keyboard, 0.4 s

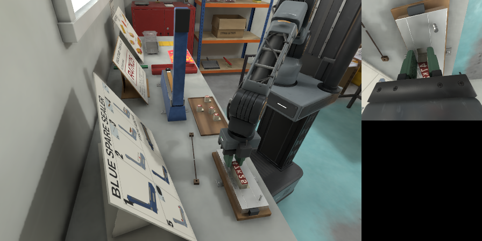R 171 453 410, 0 100 0, 99 0 16, 24. Base. Camera 511, 2 61 79, 100 -3 0

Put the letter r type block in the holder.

> r4 z6
